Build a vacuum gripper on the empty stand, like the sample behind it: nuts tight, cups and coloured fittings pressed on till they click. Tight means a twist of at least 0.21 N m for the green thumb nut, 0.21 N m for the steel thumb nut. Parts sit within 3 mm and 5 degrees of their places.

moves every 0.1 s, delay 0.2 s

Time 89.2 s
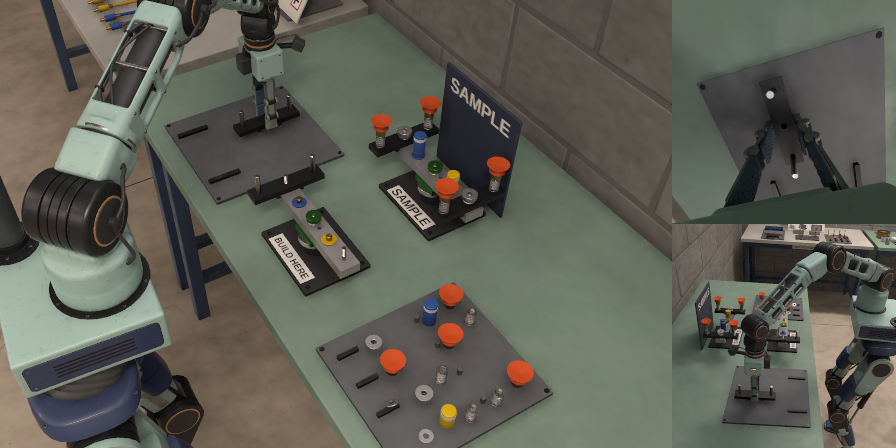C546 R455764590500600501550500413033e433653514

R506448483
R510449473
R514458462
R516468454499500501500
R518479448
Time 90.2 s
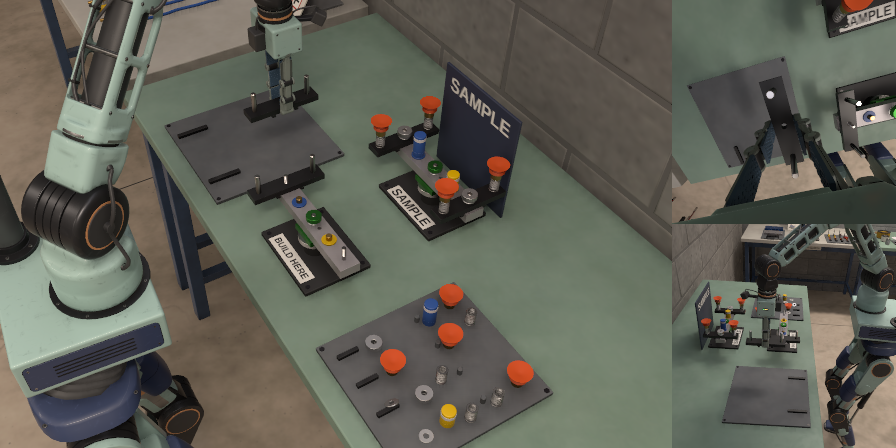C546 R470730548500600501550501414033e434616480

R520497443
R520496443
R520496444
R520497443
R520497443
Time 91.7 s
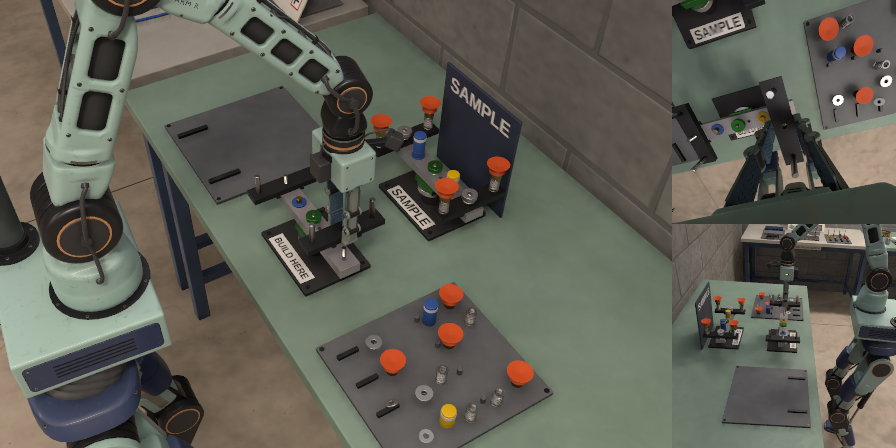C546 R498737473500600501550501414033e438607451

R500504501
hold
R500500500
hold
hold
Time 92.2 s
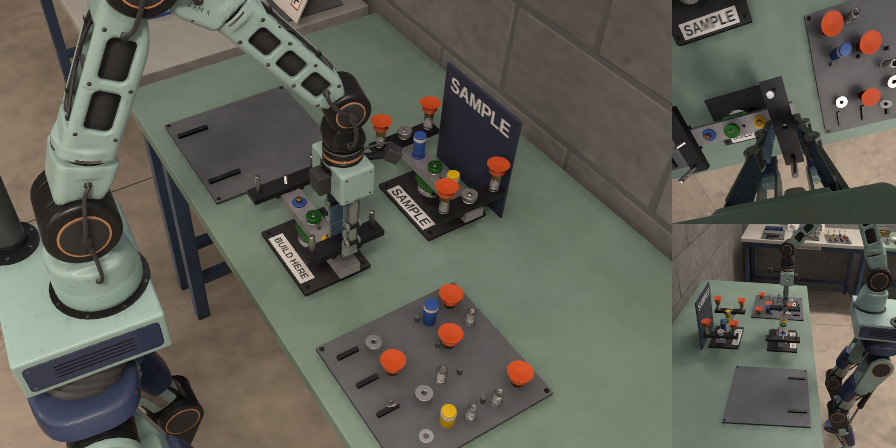C546 R498740473500600501550500414033e439608451

hold
R501500500
R503501500
hold
R501502500
R500505500500500499500
R500509500
R500513500
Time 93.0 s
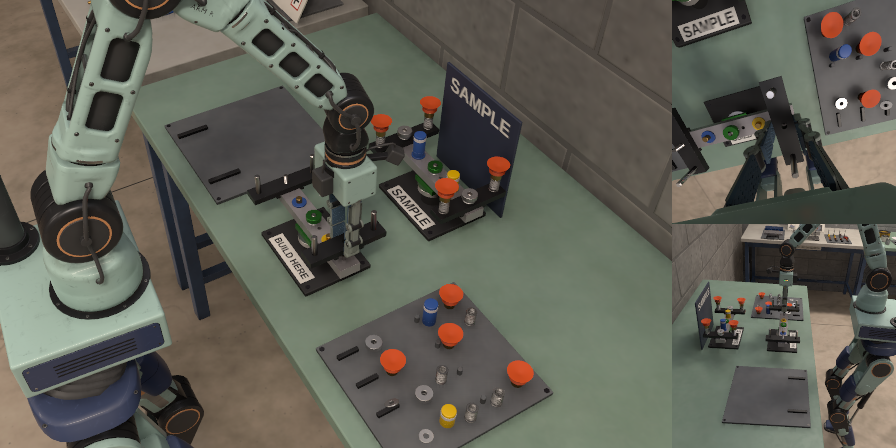C546 R499741473501600501550500414033e441608452

R499516500
R500514500
R500509499
R500504499
hold
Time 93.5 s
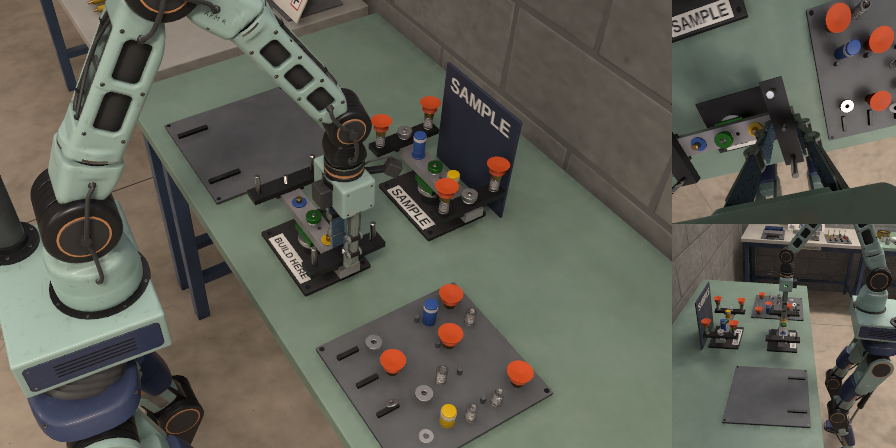C546 R499749473501600501550500414033e445611454

R500500500
hold
R500500500500500500510
hold
hold
hold
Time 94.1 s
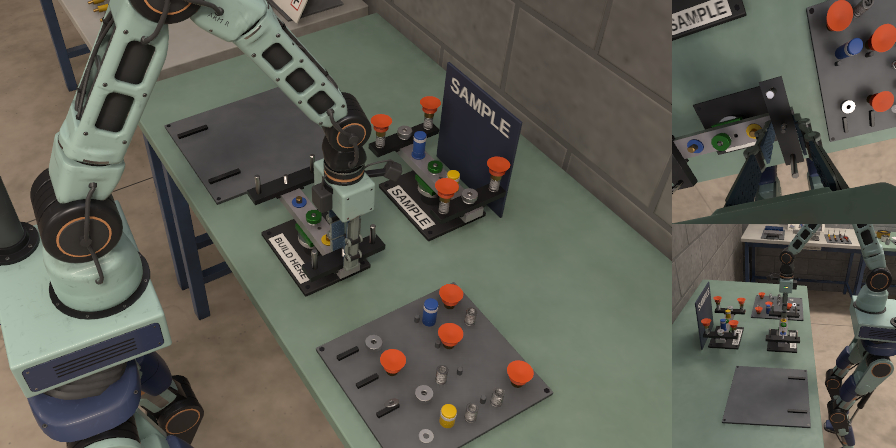C546 R499749473501600501550500414044e445611454

R500499500
R500492500
R501484498500500500490
R504477490500501501500
R508475479499502502500
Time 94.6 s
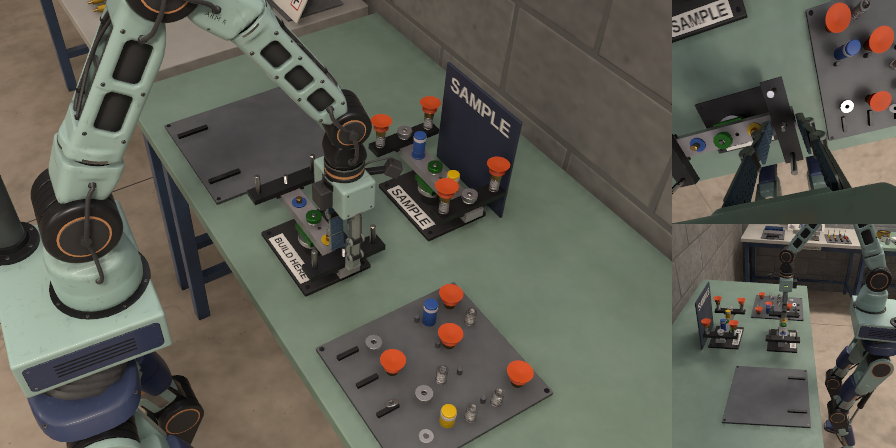C546 R499744472501600501550500413037e443610453

R514486465499504504500
R518500453499505505500
R521509447498505506500
R521511446498505505500
R521511445498506505500
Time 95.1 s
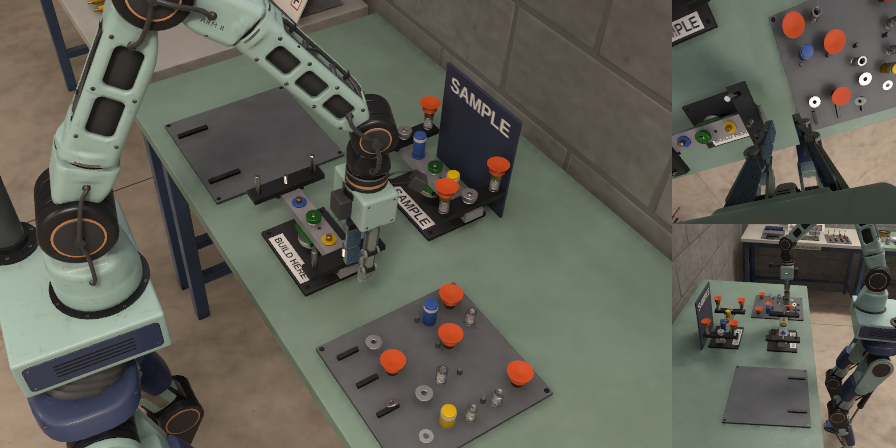C546 R507740452494600499544502410034e447611446

R521511446498505505500
R521511446497505505500e530521489
R521511446497505505500
R521511446497505504500
R521512447497505504500
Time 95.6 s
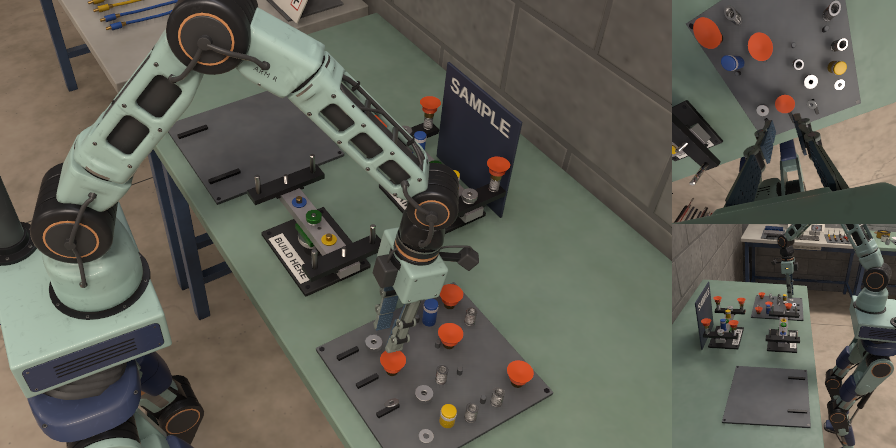C546 R519747422483598497534503406034e465622438

R519513452497505504500
R516516460497504503500
R510521474498502501500
R504525487499501500500
R502521496
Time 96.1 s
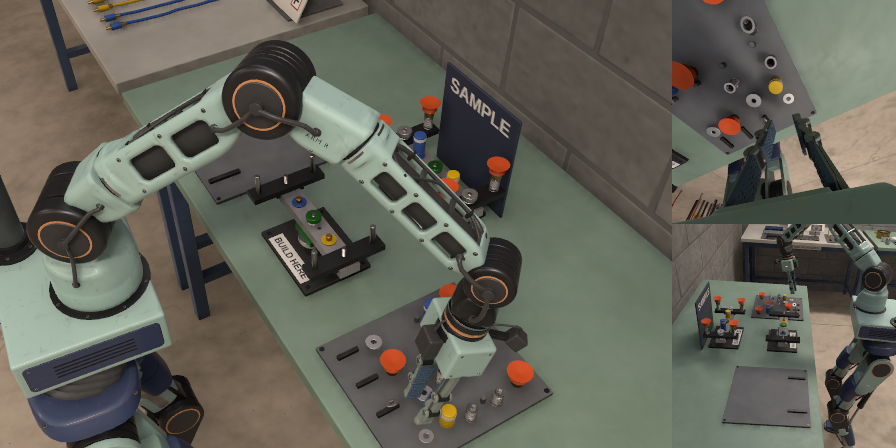C546 R528755398476597494527501404034e478637429

R501515499
R500508501
R499505501
hold
hold
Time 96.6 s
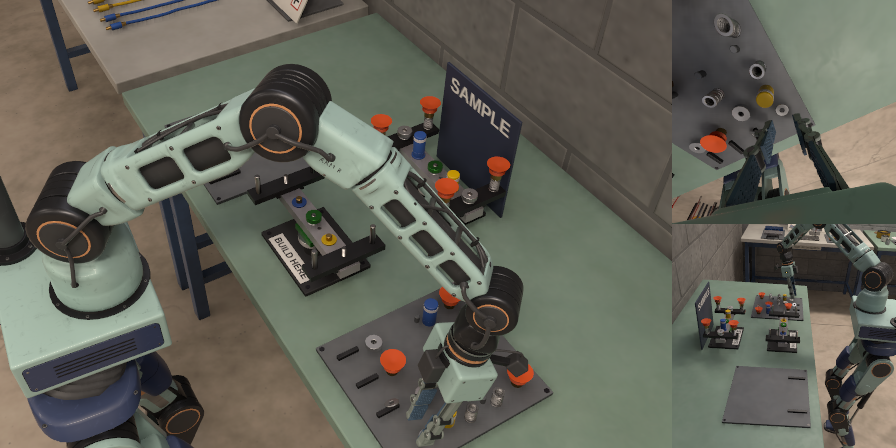C546 R528763397476597494526501404034e481641428

hold
R500500500
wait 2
R501506499499500500500
R501512498
R501513499
R501510499
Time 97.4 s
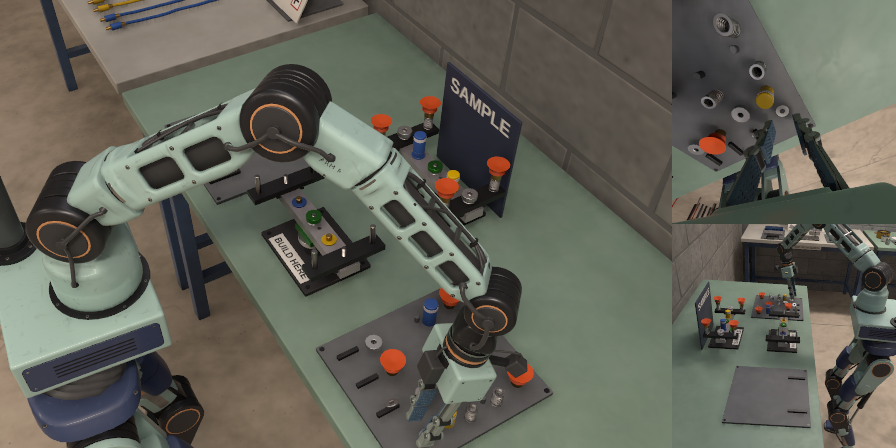C546 R529765397476597493526500404034e482643428

R500505500
hold
R500503500500500500490
R500503500500500500490
R500503500500500500490
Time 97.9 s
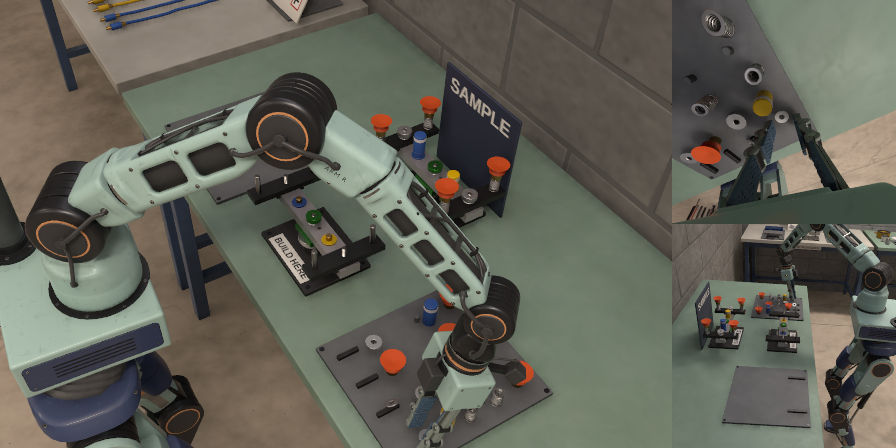C546 R529767397476597493526500404033e483644428

R500503500500500500496
hold
R500502500
hold
hold
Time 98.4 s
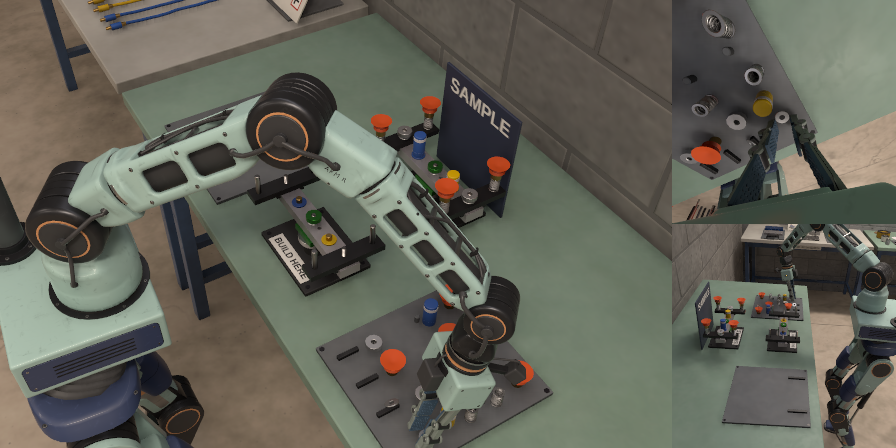C546 R529767397476597493526500404023e483644428

R500502500500500501507
hold
R500502500500500500500
hold
R500501500
R500497500
R500495500500496500500
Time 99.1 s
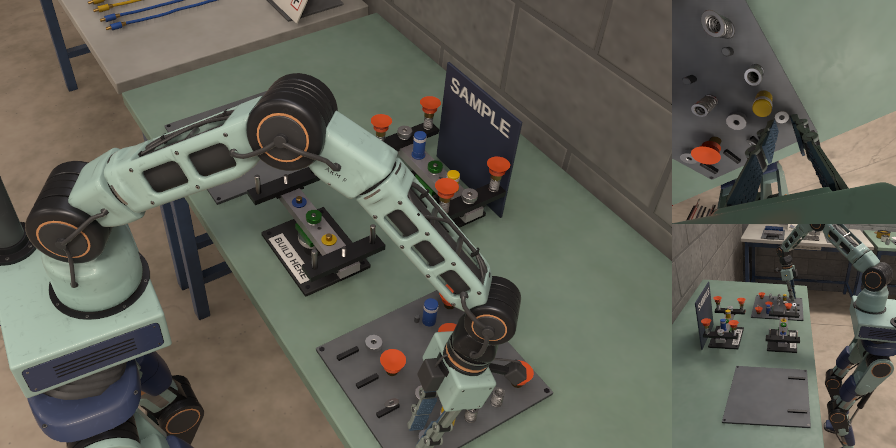C546 R529767397476597493526500404029e483644428

R500496500500489500500
R500498500500485500500
R500499499500485500500
R501499499500489500500
R500500500500494500500
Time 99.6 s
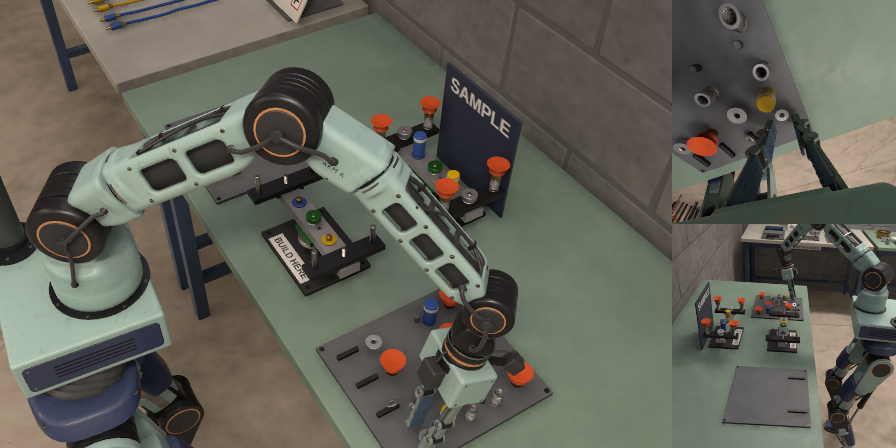C546 R529766397478597489545500411030e481642428

R500500500499497500500
hold
hold
hold
hold
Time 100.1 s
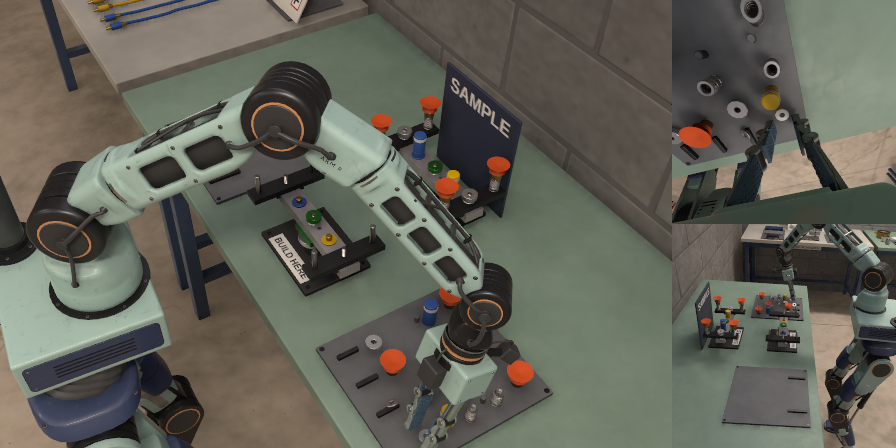C546 R529766397479597487550499413030e481641429

hold
R500503499
R500505499
R500506499
R500504500
hold
R500503500500499500492
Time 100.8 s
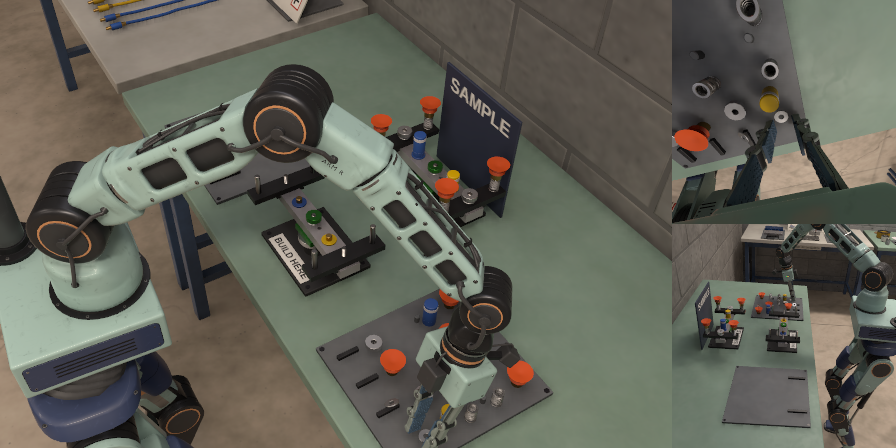C546 R529767396479597487550499413030e482642429

hold
R500503500500500500500
hold
hold
hold
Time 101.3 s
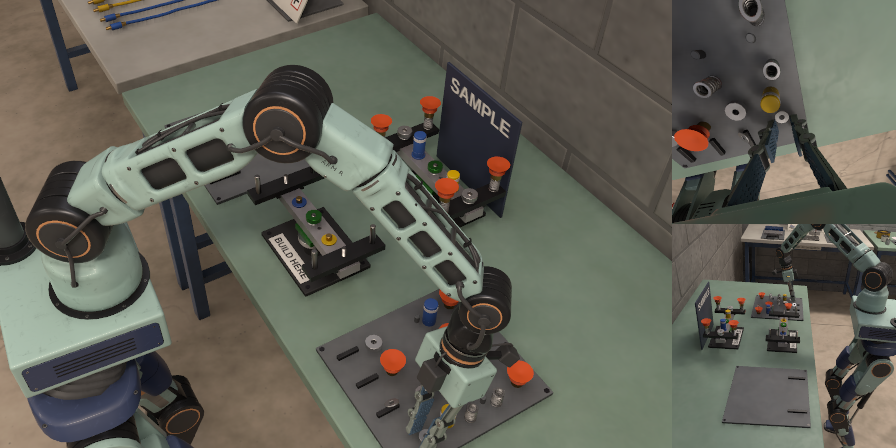C546 R529767397479597487551500414023e482642429

R500502499500500500507
hold
hold
hold
hold
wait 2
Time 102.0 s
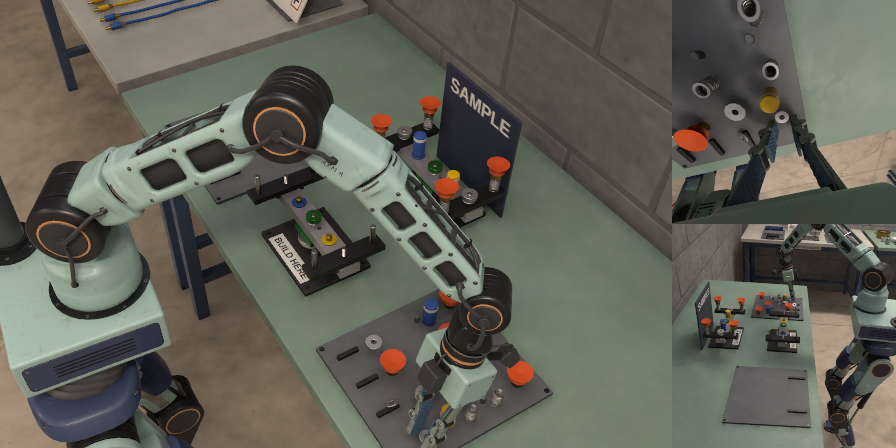C546 R529767396479597487551500414024e482642428

hold
R499501501
R499497501
R499495500500497500500
R500496499500492500500
